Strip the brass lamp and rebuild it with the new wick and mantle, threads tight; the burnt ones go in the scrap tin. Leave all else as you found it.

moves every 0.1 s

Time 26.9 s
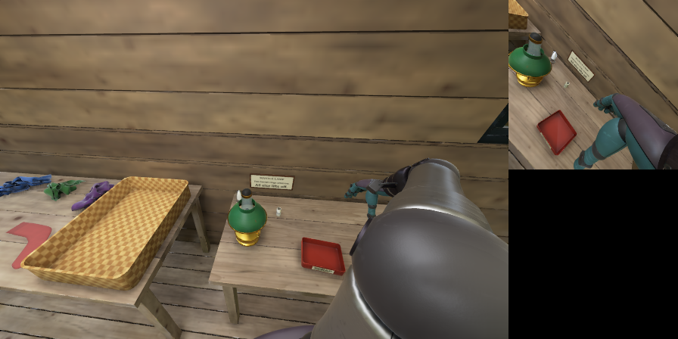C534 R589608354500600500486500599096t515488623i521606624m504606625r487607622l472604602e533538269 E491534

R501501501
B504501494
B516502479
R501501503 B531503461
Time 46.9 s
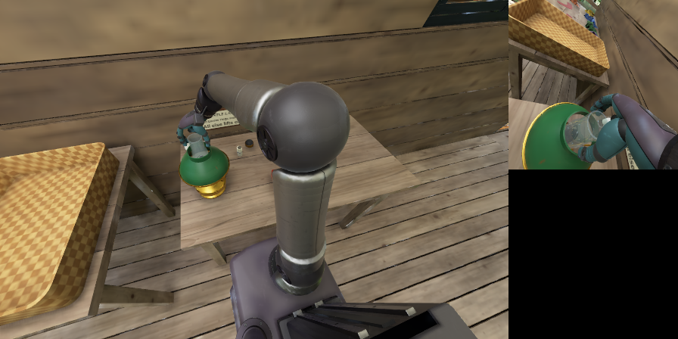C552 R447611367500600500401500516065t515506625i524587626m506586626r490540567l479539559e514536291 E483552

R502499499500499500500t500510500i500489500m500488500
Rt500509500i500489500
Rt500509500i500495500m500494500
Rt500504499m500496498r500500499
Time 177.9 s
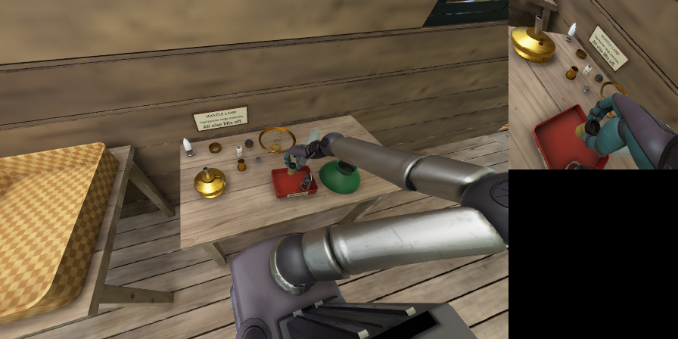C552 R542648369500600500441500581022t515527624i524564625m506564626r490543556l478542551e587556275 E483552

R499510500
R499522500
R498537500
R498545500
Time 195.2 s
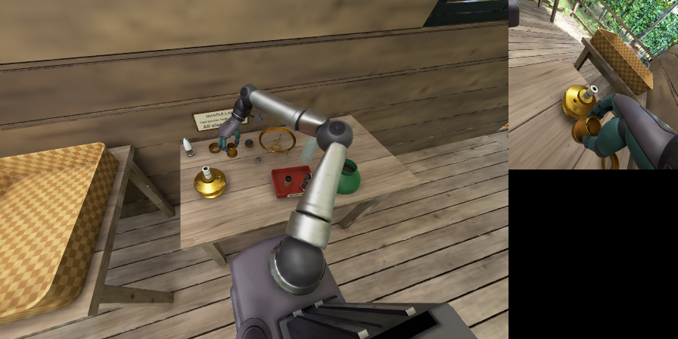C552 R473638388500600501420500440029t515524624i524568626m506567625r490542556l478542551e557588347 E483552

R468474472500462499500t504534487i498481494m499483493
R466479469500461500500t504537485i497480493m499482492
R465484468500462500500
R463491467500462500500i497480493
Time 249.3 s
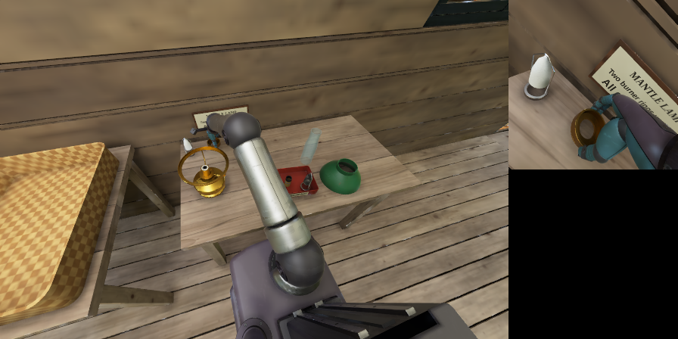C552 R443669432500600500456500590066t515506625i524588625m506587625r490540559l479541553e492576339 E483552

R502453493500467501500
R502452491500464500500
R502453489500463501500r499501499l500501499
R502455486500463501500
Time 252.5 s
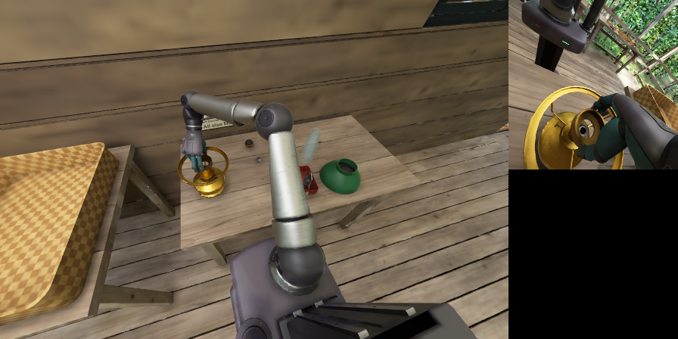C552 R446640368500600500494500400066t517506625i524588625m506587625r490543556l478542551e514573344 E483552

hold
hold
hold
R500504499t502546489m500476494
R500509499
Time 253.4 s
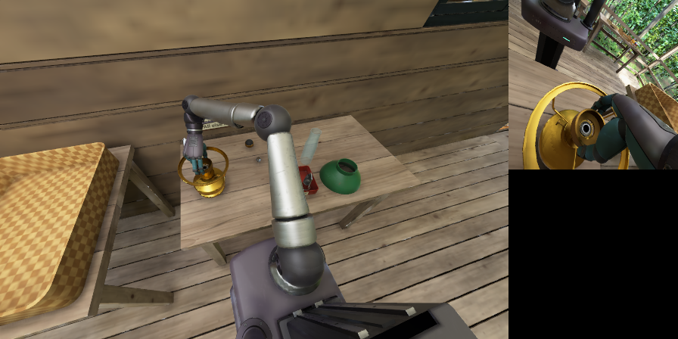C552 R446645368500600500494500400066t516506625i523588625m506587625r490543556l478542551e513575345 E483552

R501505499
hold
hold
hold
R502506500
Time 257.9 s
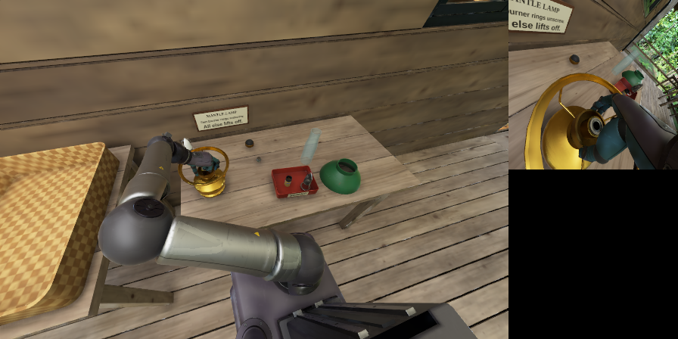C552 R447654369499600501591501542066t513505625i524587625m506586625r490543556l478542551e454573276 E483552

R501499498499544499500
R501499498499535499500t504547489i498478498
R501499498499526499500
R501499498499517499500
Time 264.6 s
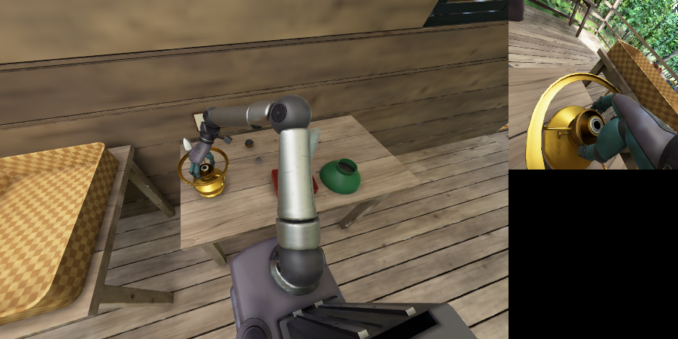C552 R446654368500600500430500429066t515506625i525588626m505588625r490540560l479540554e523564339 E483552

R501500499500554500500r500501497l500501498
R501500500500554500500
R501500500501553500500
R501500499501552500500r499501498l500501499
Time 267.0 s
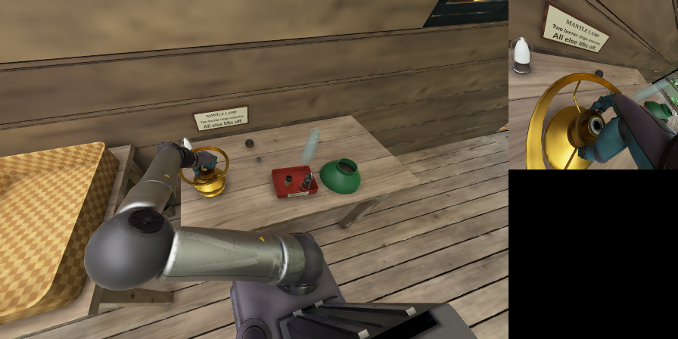C552 R446654369498600501562500578066t515506625i525587626m506587625r490543555l478542551e458568267 E483552

R502500499499554498500
R502500499499553499500
R502500499499549499500
R502500499499543499500
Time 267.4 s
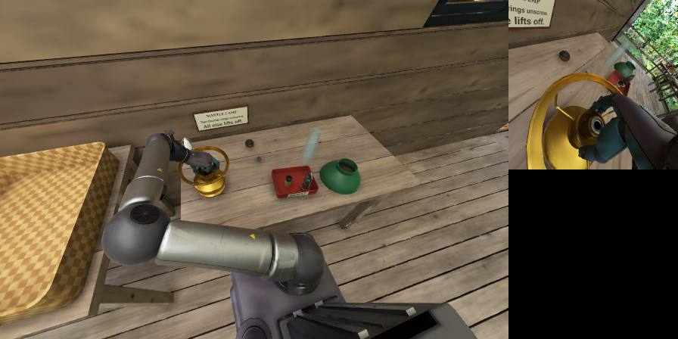C552 R446654369499600501596500528066t514506625i525587626m505587625r490543555l478542551e451580277 E483552

R502500499499535499500
R502500498499526499500
R502500498499517500500
Rt505547489i497478498
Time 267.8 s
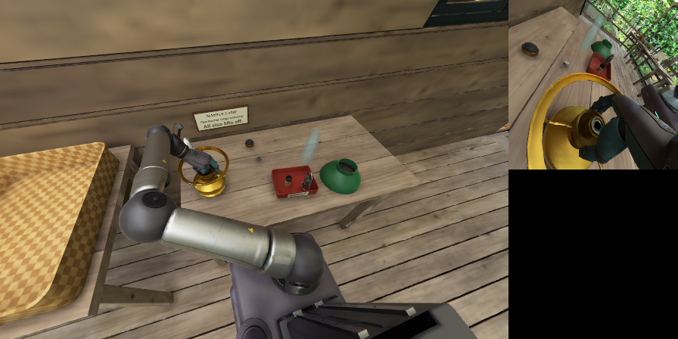C552 R447654369500600501600500494066t514506625i525587626m505587625r490543555l478542551e449584286 E483552

hold
hold
hold
Rt503532495i498485499m501484497
R501500499499500499500t500508500i499497500m500496500
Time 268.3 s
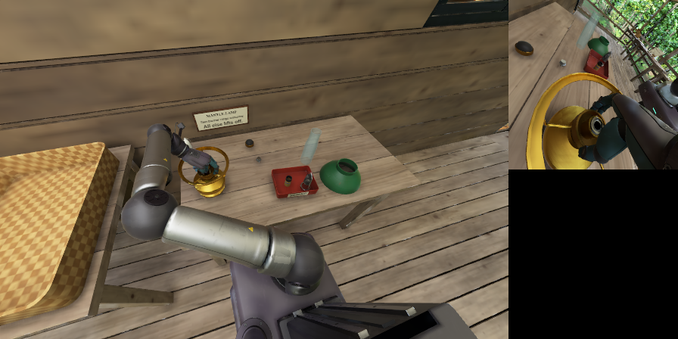C552 R447654369500600501600500491067t515505624i524587626m506587625r490543555l478542551e449584287 E483552

Rt500499500i500502500m500501500
R501500499499499500500t500497500i500504500m500504500
R501499499499492500500t500493499i500507500m500507500r500500501l500500501e499500491
R501498499500482500500t501485499i500512500m500515500r500499503l501499503
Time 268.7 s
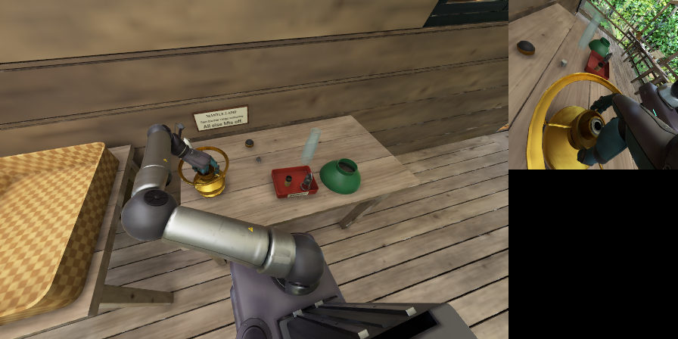C552 R447654369500600500600500495081t514498624i525594626m505594625r490542556l478541551e449585286 E483552

R501496499500469500500t501490500m501509500r500497505l501497504
R501496499500458500500t501497500i499503499r500498506l500499504
R501496499500447500500t500503501l500499503
R501496499500440500500
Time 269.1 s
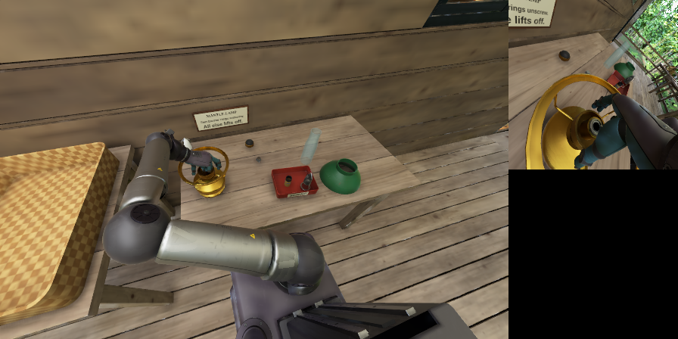C552 R447653369500600500590500543093t515492624i524600625m506601625r490540562l478539556e451579276 E483552

R501497499500436500500r500500502l501500502
R501498499501435500500t500501500r500500502
R501499498501435500500r500500502l501500502
R501500498501436500500r500500502
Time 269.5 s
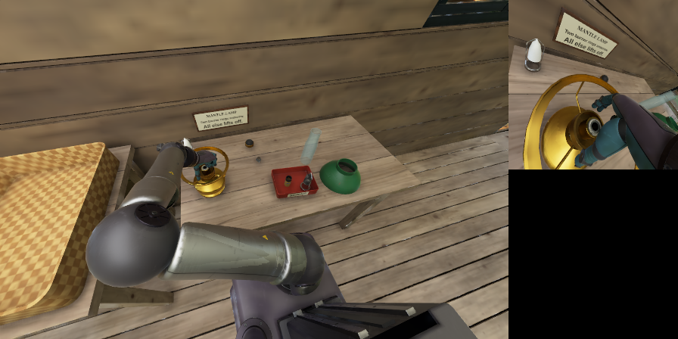C552 R447653369500600499536501593092t515493624i524600625m506601625r490540565l479539558e462562268 E483552

R501500498501439500500l500500502
R501500499501442500500
R500498499501451501500e561461547
R500496499501459501500
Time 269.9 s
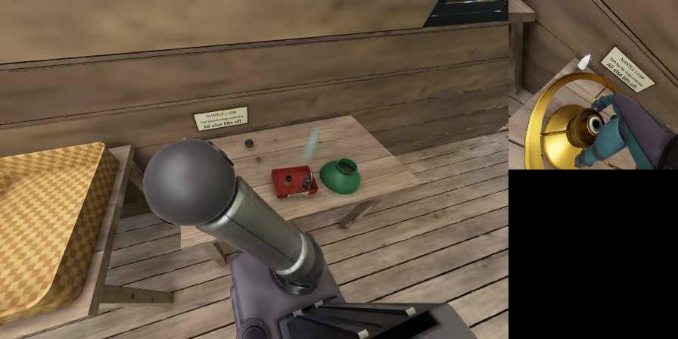C552 R447654368501600499474501596092t515493624i524600625m506601625r490540566l478539560e482546279 E483552

R500496499501466501500e550481542
R501497500500470501500e549487542
R501497500500471501500
R501497501500472501500e548496541
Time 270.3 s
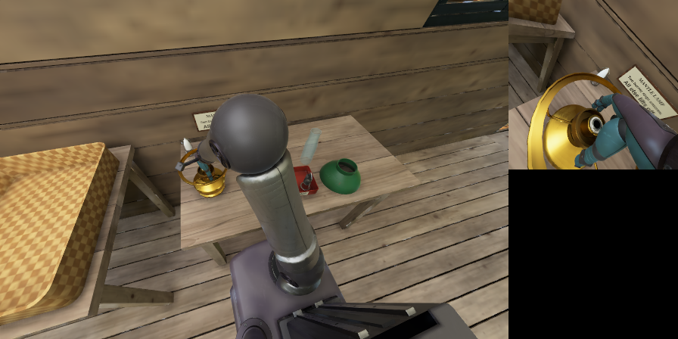C552 R446653368501600499441501581092t515493624i524600625m506601625r490540566l478539560e499540294 E483552

R501497501500471501500e545499539
R501498500500468501500e543504539
R501498499500464501500e541507540
R501498499500459501500
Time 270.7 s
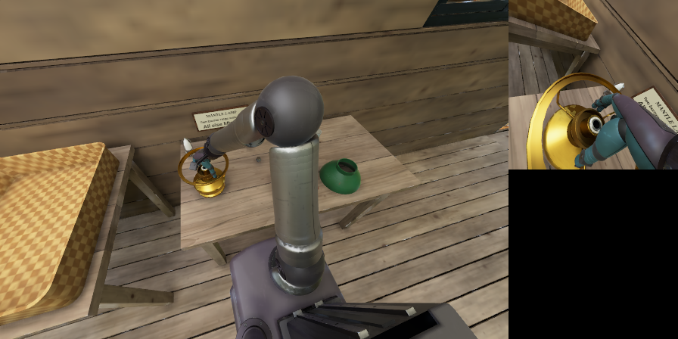C552 R446653368501600500416501554092t515493624i524600625m506601625r490540566l478539560e513541306 E483552

R500497500500452502500
R500498500500444501500e528524547
R501498500500438501500
R502499500500435501500
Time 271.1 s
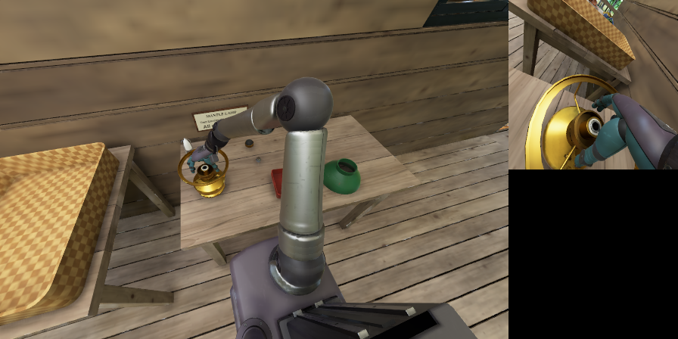C552 R446652368501600501400501492092t515493624i524600625m506601625r490540566l478539560e523548321 E483552

R503500500499434501500e495537545
R503500500499434500500
R502501499499434500500
R502502499500437499500
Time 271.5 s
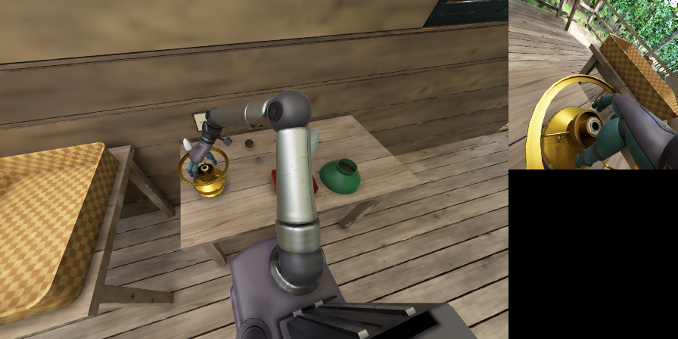C552 R446652368499600500434500425092t515493624i524600625m506601625r490540566l478539560e520560335 E483552

R502504500500443499500
R501504500500451499500
R501503499500461499500
R501502499500471499500
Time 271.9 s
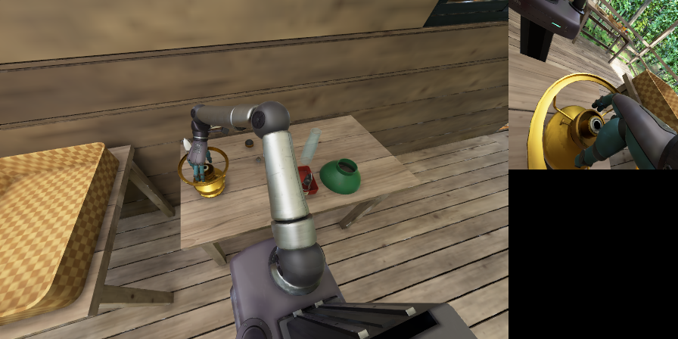C552 R446654368499600500483500401092t515493624i524600625m506601625r490540566l478539560e511571342 E483552

R501501499500483499500
hold
hold
hold
Rt500501500i500499500m500499500
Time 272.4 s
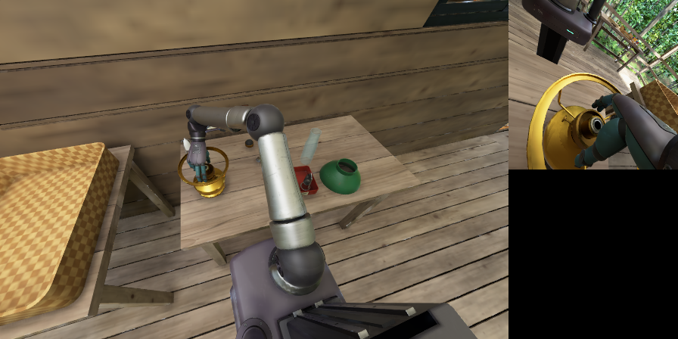C552 R446654368500600500494500400092t515493624i524600625m506601625r490540566l478539560e508573343 E483552

Rt500512500i500487500m500488500
hold
Rt500510500i500489500m500488500
R501499499500501500500t500510500i500501500m500489500
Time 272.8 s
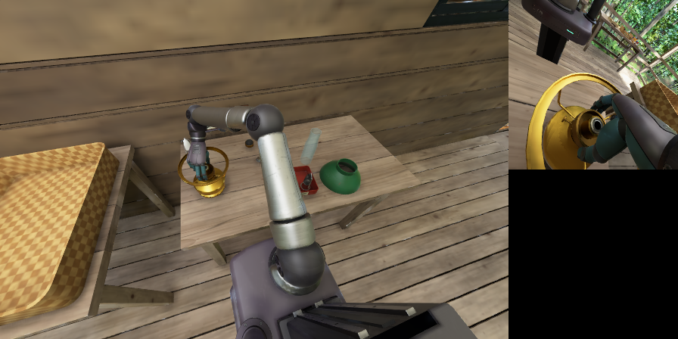C552 R446654368500600500494500400070t515504624i524589625m506589626r490540566l478539560e508573343 E483552

Rt500516500i499492500m500493499r500500499l501500499
R501499500500502500500t501533496i499483499m500486497r500500497l501500497
R501499500500508500500t503547490i498475498m499478495
R501499499500516501500r500500497l501500497e508491496
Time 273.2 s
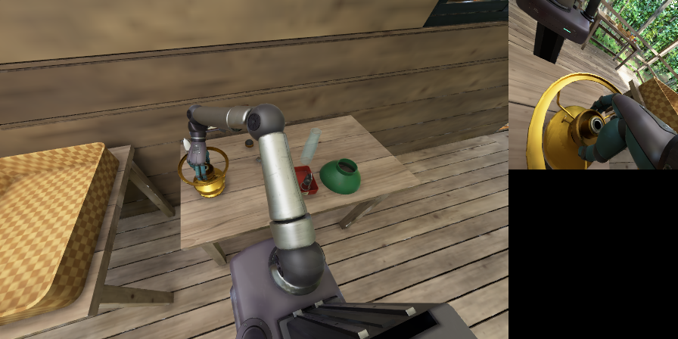C552 R446654368501600500488500401067t515506625i524588625m506589625r490540563l479539557e508573343 E483552

R501499499500528501500t504547489i498474497m499476495r500500497
R501500499500538500500r500500497l500500498
R501500499500547500500t504547488m500476495r500500497l500500498
R501500499500552500500
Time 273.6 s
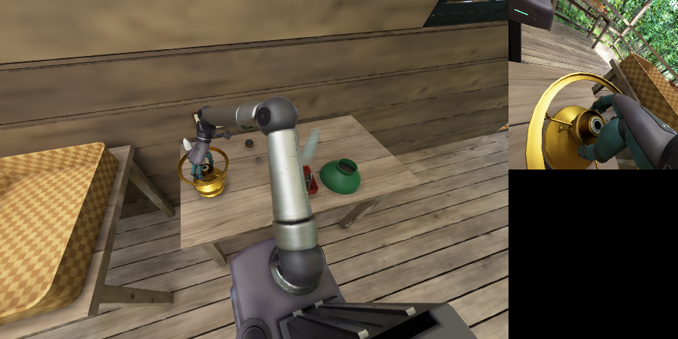C552 R446654368501600500447501415066t515507625i525587625m506588625r490540560l479539554e514566340 E483552

R501500500500554501500i497474497r500501497l500501498
R501500500500555501500
R501500500500555501500
R501500500500555500500r500501499l500501498
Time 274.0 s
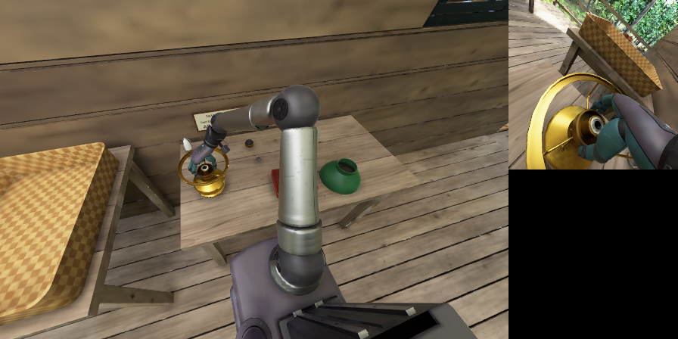C552 R446654368500600500407500464066t516506625i525587625m506588625r490541557l478540552e522556331 E483552

R501500500501554500500
R502501500501553500500
R502501500501551500500r499501499l500501500
R502502500501550500500
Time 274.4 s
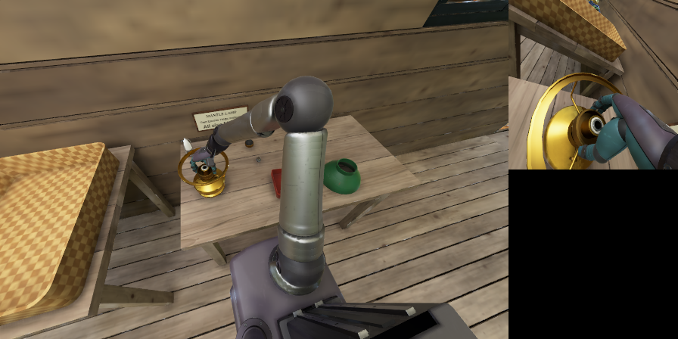C552 R446654368500600500403500525066t516507625i525588625m506589625r490542556l478542551e521546319 E483552

R502503500501547500500t503545489i497474497r500502499
R502504500501544500500
R502504500500539500500
R502505500500533499500e453496461
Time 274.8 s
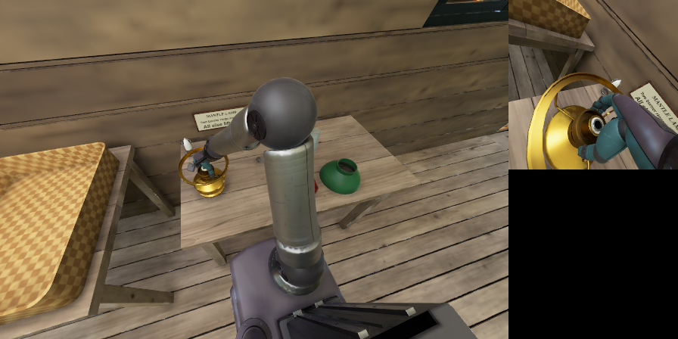C552 R446654369499600500427500569066t516507625i524588625m506588625r490543556l478542551e510541305 E483552

R502505500500529499500t502544490i497475497m501477495e452501461
R502505500500528499500e450505460
R502505500500528499500e447510456
R502505499500529498500e445515455
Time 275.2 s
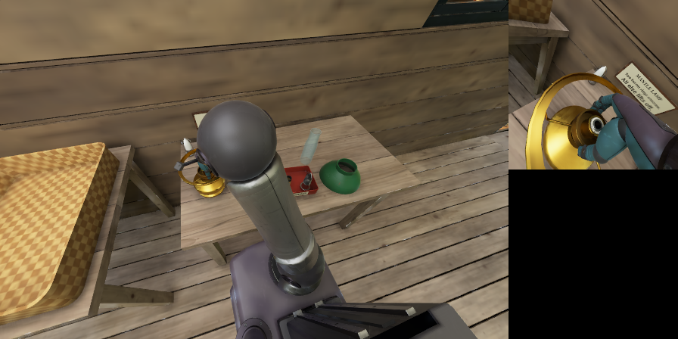C552 R446654369499600499454500589067t516506625i524587625m507588625r490543556l478542551e495541292 E483552

R503506499500533498500e440523450
R503506500500537498500i497476497m499478496e435534446
R503505500500542498500e432545443
R503505499500545498500t502546489i498476497e434555447
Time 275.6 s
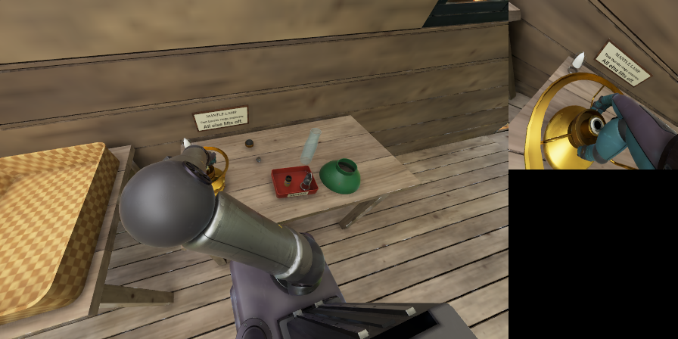C552 R446654369498600499496501600067t517506625i524587625m506588625r490543556l478542551e476550276 E483552

R502504499501548498500e439560456
R502504499500549498500
R502504499500547498500
R502504499499543498500
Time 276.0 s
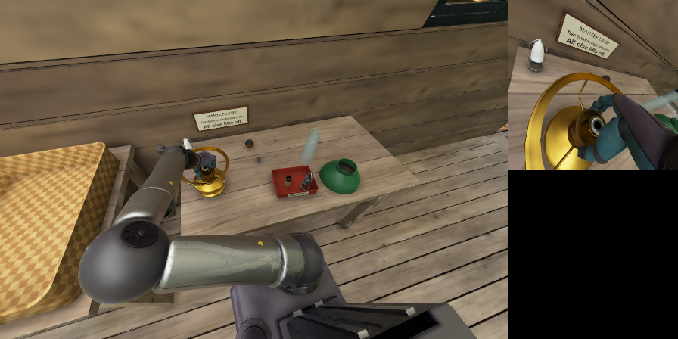C552 R446654369498600501549500587066t515505624i525586625m506587625r490543556l478542551e458568264 E483552

R502504499499535498500
R502504499499527498500t505546490
R503504498499517498500
Rt509545491i496479498
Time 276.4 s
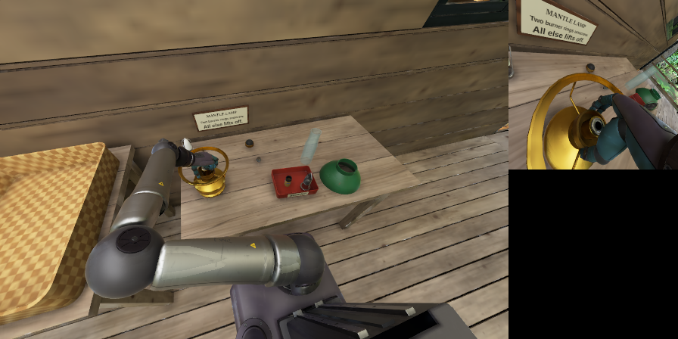C552 R446655369499600501572500570066t511505624i526586625m507588625r490543556l478542551e452577265 E483552

Rt510542492i496480498m499480496
Rt511541493m498481497
Rt510542492i495480498m498480496
Rt510544491i495479498
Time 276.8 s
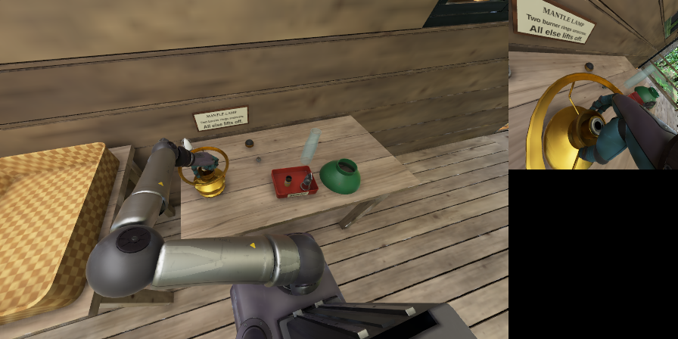C552 R446655369499600501572500569066t514505624i526586625m506587625r490543556l478542551e452577266 E483552

R502504498499504498500t510545490m499480496
R502504498499509498500t510546490i496477498m500479496
R502504498499513499500
R503504498499515499500t511547489i496476497
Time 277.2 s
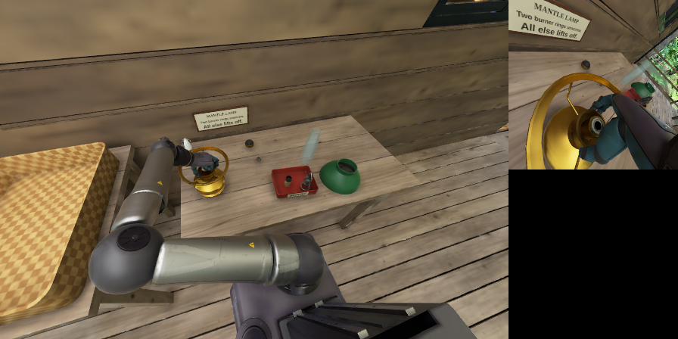C552 R446655369499600501578500563066t513505624i525586625m507587625r490543556l478542551e451579267 E483552

R503504498499514499500
Rt512548489m499478496
Rt513548489
R502504498
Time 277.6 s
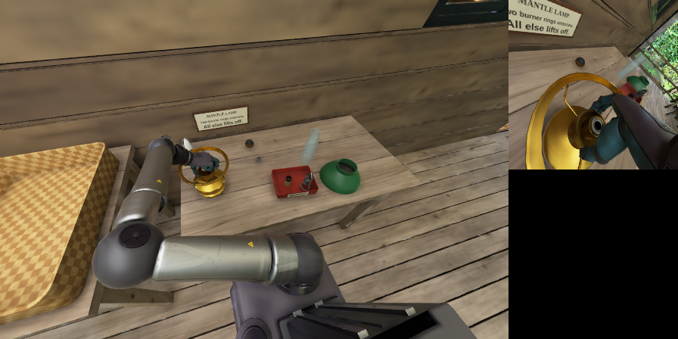C552 R446655369499600501583500556066t513505624i526586625m507587625r490543556l478542551e450581268 E483552

Rt514547489
hold
Rt513541493i496480498m498482497
Rt506517500i498492500m499492499
Rt500499500i500501500m500501500
Rt500498500i500503500m501503500
R501503499499500499500t500496500i500505500m501505500
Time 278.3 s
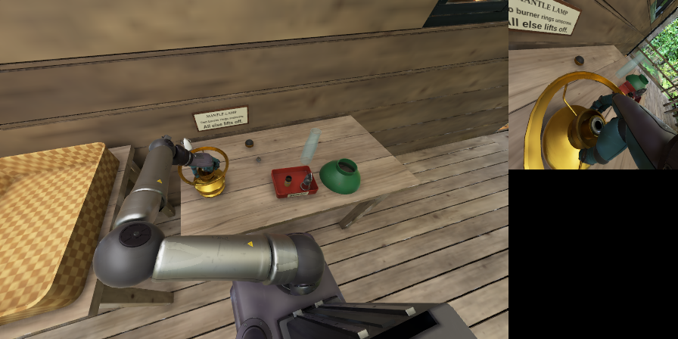C552 R447655369499600500584501555072t513502624i526589625m507589625r490543556l478542551e450581268 E483552

R501501499t501487499i499514500m500514500r500498504l501498502
R501499499500499499500t502488499i499511500m500511500l500499503
R501494499t502494500m499506500r500498507l501498505
R501487499t501501501i499500500l500499504
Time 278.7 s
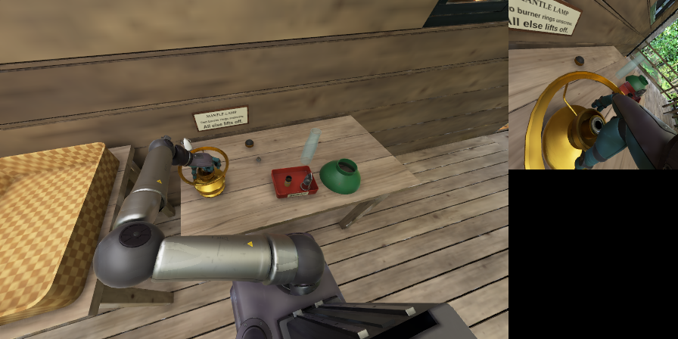C552 R447655369500600500583500555095t514490624i525601625m507601625r490541562l479540555e450581268 E483552

R501476499t501503501r500500503l500500502
R501465499r500500502l500500502
R501458499r500500502e508486497
R502454500
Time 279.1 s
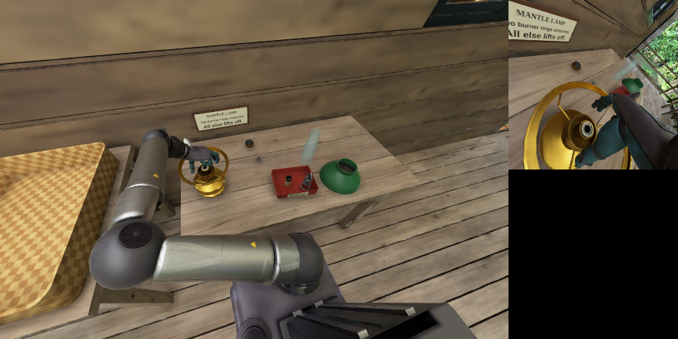C552 R447644369500600500583500556092t515493624i524600625m506601625r490541565l478540558e452577268 E483552

R506451502r500500501l500500501
R511448507500499500500
R524453515500498500500
R538461524500497500500l501500501
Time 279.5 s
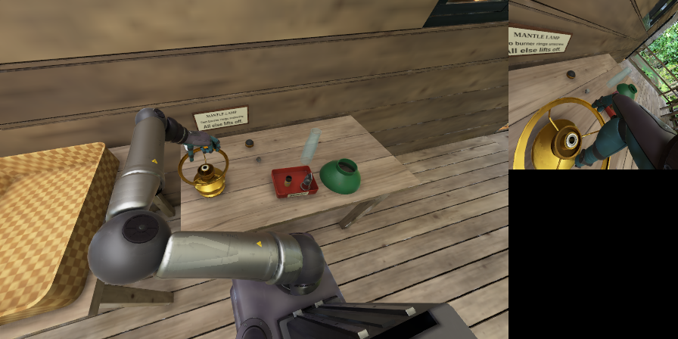C552 R451627372500600500582500557092t515493624i524600625m506601625r490541565l478540559e456570269 E483552

R552476533500496500500l501499501
R561491540500496500500
R565507542500496500500e509491531
R565519543500496500500e506496535
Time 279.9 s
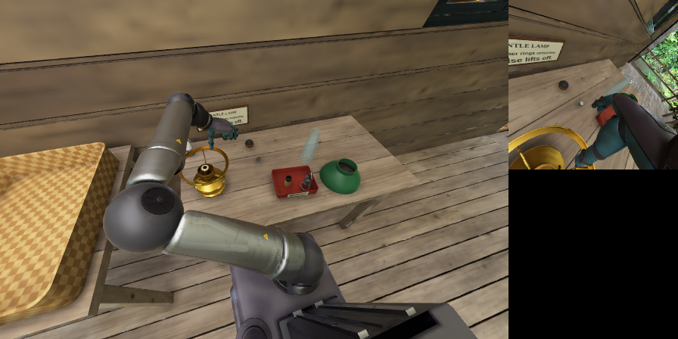C552 R471625385500600499580500560092t515493624i524600625m506601625r490541566l479539560e461564277 E483552

R563528541501495500500e505500538
R561535540501495500500
R558543537501495500500
R555549535501496500500
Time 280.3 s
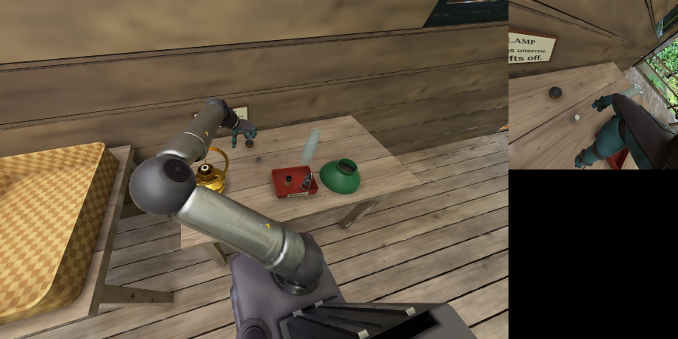C552 R491637398500600500576500565092t515493624i524600625m506601625r490541566l479539560e463564290 E483552

R549556531501496500500
R543562527501496500500
R534566521501496500500
R525566515
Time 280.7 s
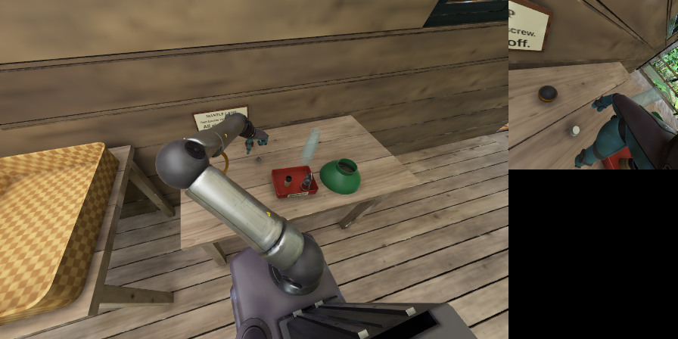C552 R504657407501600500573500569092t515493624i524600625m506601625r490541566l479539560e465569306 E483552

R515556508
R507543503500499501500
R502526500
hold
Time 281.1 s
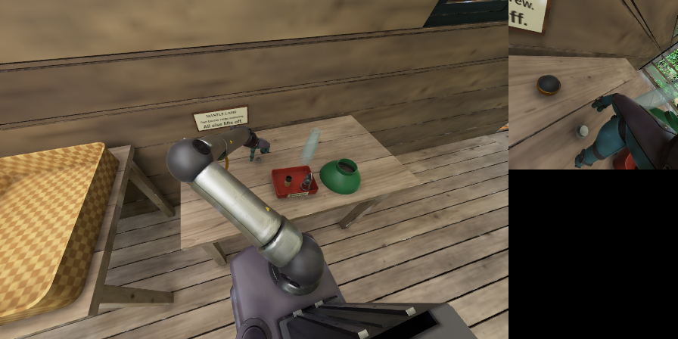C552 R507671408500600500572500569092t515493624i524600625m506601625r490541566l479539560e465576314 E483552

hold
hold
hold
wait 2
R501504499t500509500i500491500m500490500
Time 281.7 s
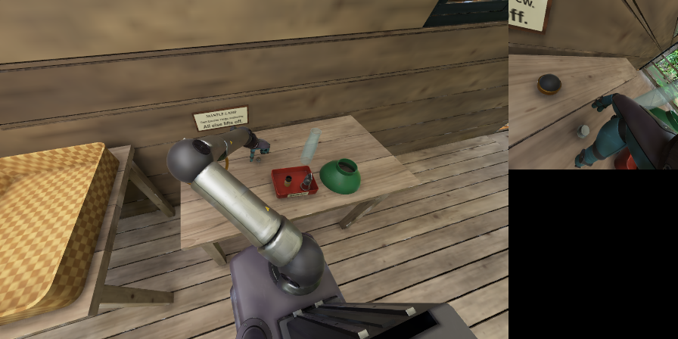C552 R507672409500600500572500569091t515494625i524600626m506600625r490541566l479539560e465576314 E483552

R502510499t500512500i500488500m500488500
R502515499t500510500i500489500m500488500
R502516499t500510500i500489500m500488500
R501513500t500511500i500489500m500489500
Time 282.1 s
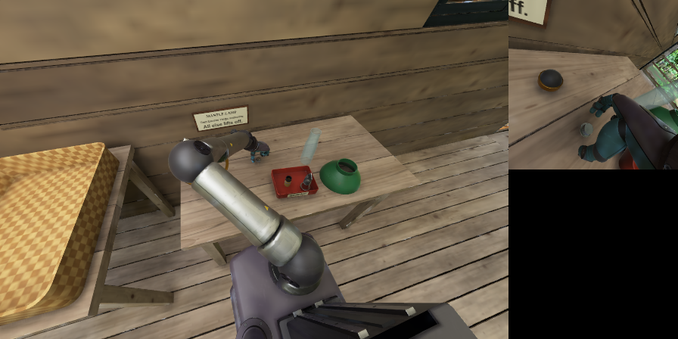C552 R507677408500600500572500569060t515508625i524583626m506583625r490541566l479539560e464579316 E483552

R501510500i500496500m500495500
R501506499t500502500i500497500m500497500
R501503499t500502500
Ri500497500m500498500
